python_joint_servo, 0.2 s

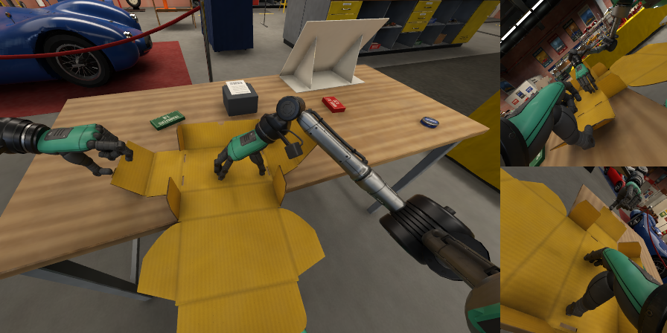R joints 55 30 -40 99 77 -84 -44, 502 -49 794, 2 2 -100, 0 100 2, 96, tips 16 -12 122, 21 106 124, 3 109 124, -13 107 121, -28 104 102. L joints 42 52 -17 88 121 -86 -73, 502 233 862, 2 -51 -86, -2 86 -51, 36, tips 15 -11 111, 15 -81 111, 6 -43 75, -10 -40 66, -21 -39 59. Torso joints 156. Base. Head -9 35. Camera 186 -13 1192, 64 -12 -76, -15 -99 4
right.servo_j([0.969, 0.522, -0.691, 1.727, 1.340, -1.468, -0.767])
right.gripper.move(0.096)
right.move_thumb(0.016, -0.012, 0.122)
right.move_index(0.021, 0.106, 0.124)
right.move_middle(0.003, 0.109, 0.124)
right.move_ring(-0.013, 0.107, 0.121)
right.move_little(-0.028, 0.104, 0.102)
left.servo_j([0.738, 0.914, -0.290, 1.541, 2.117, -1.499, -1.276])
left.gripper.move(0.036)
left.move_thumb(0.015, -0.011, 0.111)
left.move_index(0.015, -0.081, 0.111)
left.move_middle(0.006, -0.043, 0.075)
left.move_ring(-0.010, -0.040, 0.066)
left.move_little(-0.021, -0.039, 0.059)
torso.move(0.156)
base.move(0.000, 0.000, 0.000)
head.move(-0.150, 0.619)

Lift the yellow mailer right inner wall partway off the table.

right.servo_j([0.972, 0.515, -0.715, 1.708, 1.320, -1.480, -0.767])
right.gripper.move(0.089)
right.move_thumb(0.016, -0.007, 0.123)
right.move_index(0.021, 0.105, 0.125)
right.move_middle(0.004, 0.099, 0.127)
right.move_little(-0.028, 0.105, 0.102)
left.servo_j([0.728, 0.946, -0.316, 1.494, 2.096, -1.520, -1.340])
left.gripper.move(0.038)
left.move_thumb(0.014, -0.010, 0.112)
left.move_middle(0.006, -0.044, 0.075)
left.move_ring(-0.010, -0.040, 0.067)
left.move_little(-0.021, -0.039, 0.060)
base.move(0.000, 0.000, -0.001)
